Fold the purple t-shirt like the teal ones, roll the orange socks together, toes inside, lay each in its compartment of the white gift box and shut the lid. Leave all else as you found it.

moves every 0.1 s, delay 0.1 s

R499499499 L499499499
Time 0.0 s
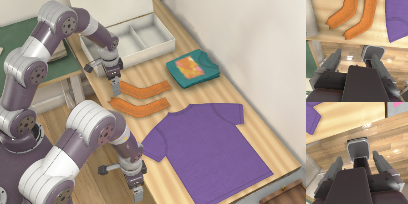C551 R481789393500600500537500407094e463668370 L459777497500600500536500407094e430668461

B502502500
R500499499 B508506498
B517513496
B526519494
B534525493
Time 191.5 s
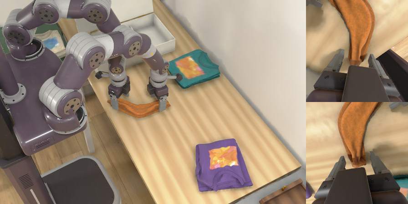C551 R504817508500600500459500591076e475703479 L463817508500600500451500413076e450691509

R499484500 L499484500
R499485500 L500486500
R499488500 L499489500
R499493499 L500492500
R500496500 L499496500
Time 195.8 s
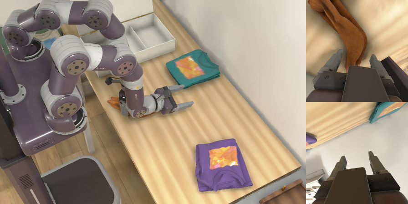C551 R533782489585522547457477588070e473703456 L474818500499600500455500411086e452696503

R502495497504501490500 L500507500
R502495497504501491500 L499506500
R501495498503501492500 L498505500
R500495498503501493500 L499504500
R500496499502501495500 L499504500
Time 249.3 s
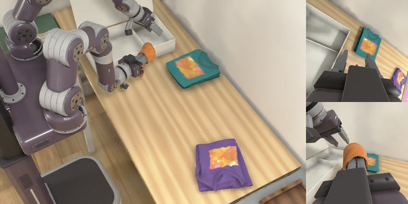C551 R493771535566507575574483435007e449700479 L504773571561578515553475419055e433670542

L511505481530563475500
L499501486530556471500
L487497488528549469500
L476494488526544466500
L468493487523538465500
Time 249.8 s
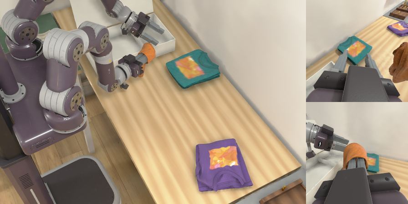C551 R493771536566507575574482435007e449700479 L504774562584541466451535420055e430690561

L463492487519531466500
L461491487515525468500
L462490489511521470500
L464490491508516474500
L470492494505512478500
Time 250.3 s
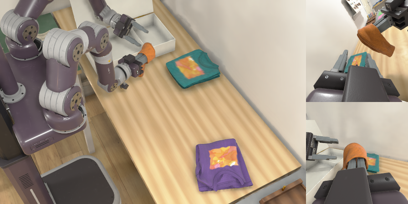C551 R493771536566507575574482435007e449700479 L487771558578512438453577456055e423701570

L477494495503508484500
L486496497502505491500
L494497497501502496500
L499498498
hold
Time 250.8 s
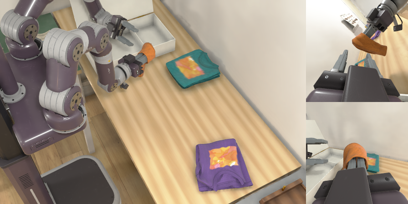C551 R493771536566507575574482435007e449700479 L478769556573500431465587464055e419706573

hold
hold
hold
hold
L500499498
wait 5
R500498499500500502500
R500498499500500503500
R499498499500501505500
R499498499501501507500e496492495
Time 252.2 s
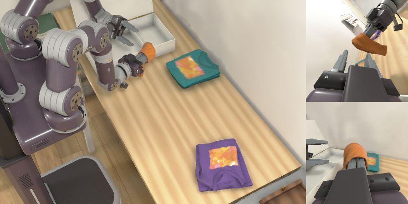C551 R493770536566508575575484435007e449699479 L479769556573500431465587464055e419706573

R499497500501501509500
R499497501501502511500
R499496501501503512500
R499496501501503513500
R499496501501503514500
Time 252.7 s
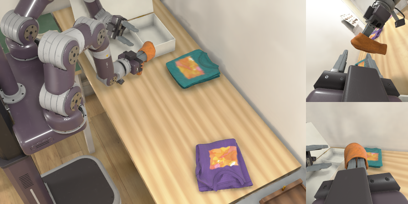C551 R493769537566520572574500433007e447691477 L479769556573500431465586464055e419707573

R499496501502504515500
R498496501502504515500
R498496501501504515500
R499496501501505514500
R499496501501505514500
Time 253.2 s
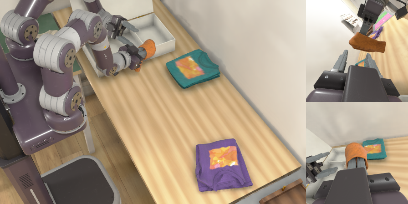C551 R492768538564534569567519429007e445684475 L479769556573500431465587464055e419707573

R499496501501505512500
R499496500501505511500
R499497500500504509500
R499497500500503508500
R499498500500502506500
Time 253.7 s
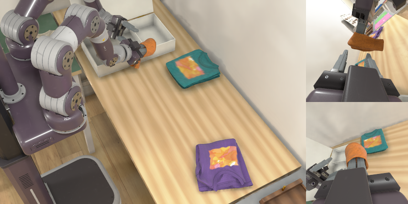C551 R492766539561546564555533423007e444678473 L479769556573500431465587464055e419707573

R500498499501502504500
R500499499
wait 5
R500499498
hold
hold
hold
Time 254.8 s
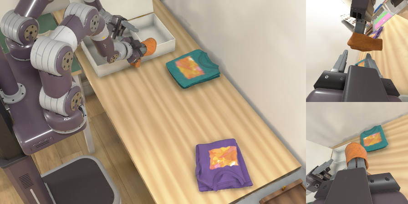C551 R492766539560550563551537422007e444677472 L479769556573500431465587464055e419706573

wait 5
R500499498501501501500
R500499498502502503500
R499499498504504505500
R499498499506505506500
R500498499507506507500
R500499499507506507500
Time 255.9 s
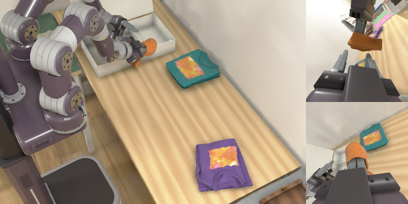C551 R492766539560550562543545422007e444676472 L479769556573500431465587464055e419707573

R500499499507506507500
R499499499507506508500
R499499499507507508500
R500499499507507509500
R500499499508508509500
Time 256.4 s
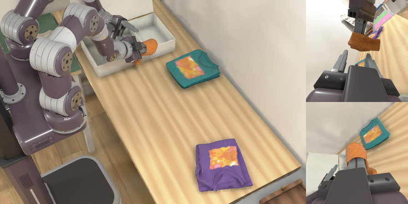C551 R492766539560551562528559424007e444677472 L479769556573500431465587464055e419707573

R500499499509508509500
R499499499509508510500
R500498499509509510500
R500498499509509510500
R499499499510509511500
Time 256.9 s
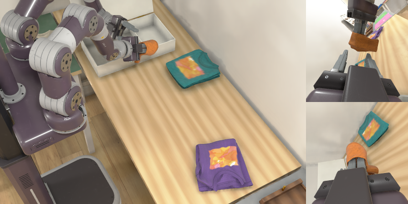C551 R492766539560552561505573432007e444677471 L479769556573500431465587464055e419707573

R499499499510510511500
R500499498510510511500
R500499499510510511500
R500499499510510511500
R500499499510510511500
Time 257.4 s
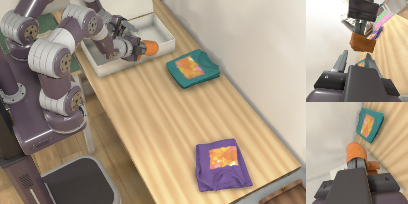C551 R492766539560554560476583449007e443677470 L479769556573500431465587464055e419707573

R500499499510510511500
R499499499510510511500
R499499499510510510500
R500498499510510510500
R500498499510510510500
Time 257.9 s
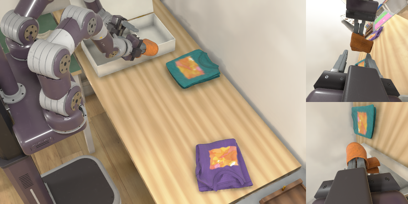C551 R492766540560555558454583469007e442677470 L479769556573500431465587464055e419707573

R500499498510510510500
R499499498510509510500
R500499499509509510500
R500499499508509509500
R500499499508508508500
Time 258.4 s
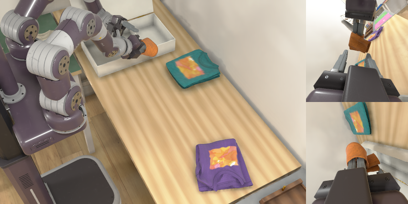C551 R492766540560556558436576493007e442678468 L479769556573500431465587464055e419707573

R499499499508508508500
R500499499508508508500
R500499499507507507500
R500499499507507507500
R499499499507507507500
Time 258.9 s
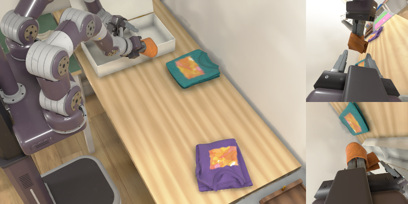C551 R492766540560557557426566513007e442678468 L479769556573500431465587464055e419707573

R499499498507507507500
R500499498506506506500
R500498499504505505500e501498503 Le500500499
R500499499503503503500
R499499499502502502500
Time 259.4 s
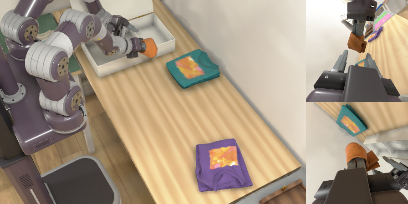C551 R492765540560558556421554529007e442678468 L479769556573500431465587464055e419707573

hold
hold
hold
hold
hold
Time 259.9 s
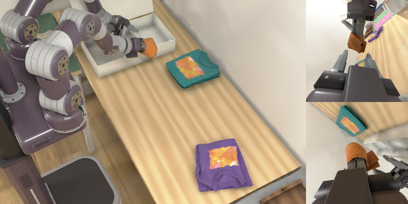C551 R492766540560558556421552530007e441678468 L479769556573500431465587464055e419707573

hold
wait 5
L500498499500501500500
L501497499501502501503
L502496500502503503500
L502495501503504505505
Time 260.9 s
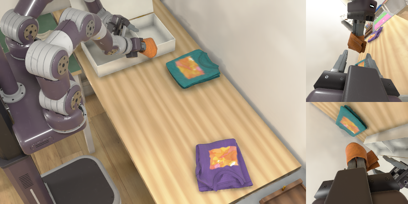C551 R492766540560558556421553530007e441678468 L479768556572501430464586465055e419706573

L503493501504505506500
L504492501505506507508
L505492502506507508500
L506492502506508509504
L506491501506509510500
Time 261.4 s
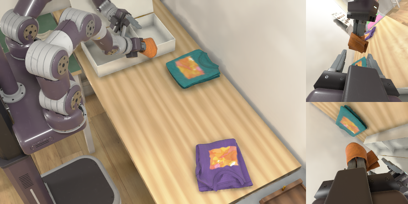C551 R492766540560558556421553530007e441678468 L481765558564514424452584475063e421700572

L507491501507509510503
L507491501508509509500
L507491501507509509503
L507492500507508509500
L507493499507508508500
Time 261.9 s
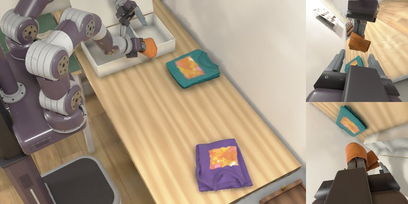C551 R492766540560558556421553530007e441678468 L485761559545535418434575496073e426694569

L506494498506507507500
L506494498506507507504
L506495497506506506500
L505495496506506505500
L505496495506506505500
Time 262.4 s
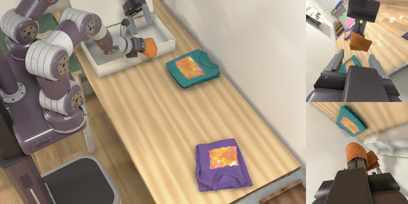C551 R492766540560558556421553530007e441678468 L489758559529549418425565512077e430693565

L506496495507506506503
L506497494507506506500
L506497494507506506500
L506498494506506506500
L506498494506506506503
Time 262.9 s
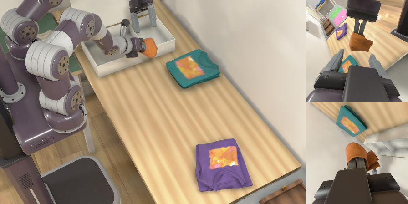C551 R492766540560558556421553530007e441678468 L492757557516560422421556527080e435693562

L505499493506506506500
L504499493506506505500
L504499493506505505500
L503499493506505505500
L503500494505504504500
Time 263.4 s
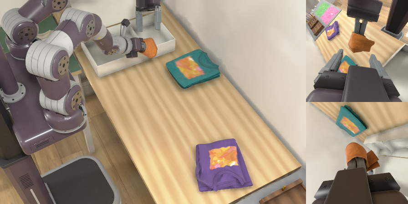C551 R492766540560558556421552530007e441678468 L494757554501569428420544541083e440696558

L503500494504504504503
L502500495503503503500
L501500496503503502500
L500500497502502502500
hold
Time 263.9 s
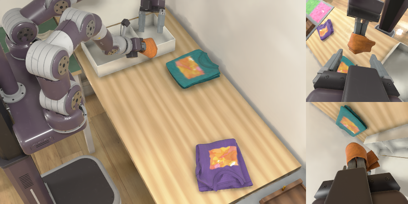C551 R492766540560558556421552530007e441678468 L496757552492574434420535549086e444700555

hold
L499500498
hold
L499499498501501500500
hold
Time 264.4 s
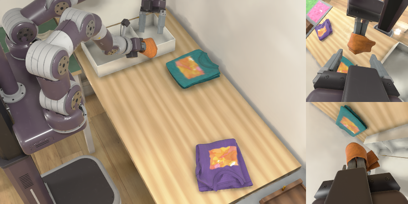C551 R492766540560558556421552530007e441678468 L496757551490575434420534550086e444701555

L499499499500500500500
hold
hold
L500500498
L500501496500500500495
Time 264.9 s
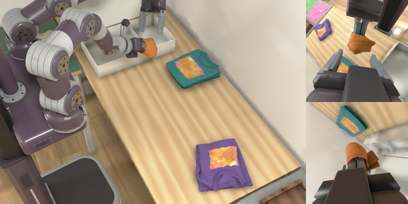C551 R492766540560558556421552530007e441678468 L496757551490575434420534550086e445701555

L500502495
L500502494500500500496
L500503493
L500504492
L501505493
